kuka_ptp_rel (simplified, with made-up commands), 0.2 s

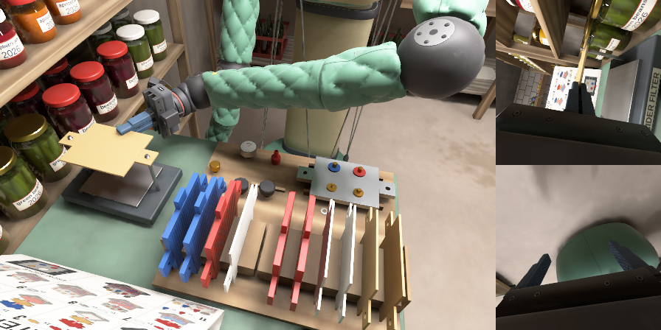R joints 24 -5 126 30 106 48 7, 267 -297 198, -36 34 -87, -87 -46 18, 110. L joints 72 5 -115 97 -28 -78 -157, 730 -282 972, 92 -40 0, 0 0 -100, 3. Torso joints 814. Base. Camera 1115 158 1441, -62 -25 -74, -37 93 -1

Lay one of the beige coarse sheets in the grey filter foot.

L: PTP_REL {A1 -0.15, A2 -0.01, A3 -0.09, A4 -0.13, A5 -0.17, A6 0.00, A7 0.11}
L: GRIP(0.0)
